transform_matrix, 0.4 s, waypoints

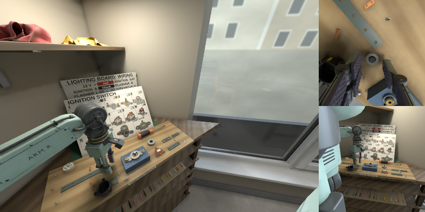R 583 6 61, 0 0 -100, 83 -56 0, 35. Base. Camera 236 -44 484, 77 -43 -47, -48 -87 0
matrix: 0.564 0.826 -0.004 0.583 0.826 -0.564 0.003 0.006 0.000 -0.005 -1.000 0.061; gripper: 0.035
base: 0.000 0.000 0.000

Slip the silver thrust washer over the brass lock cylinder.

matrix: 0.562 0.827 -0.004 0.584 0.827 -0.562 0.003 0.007 0.001 -0.005 -1.000 0.041
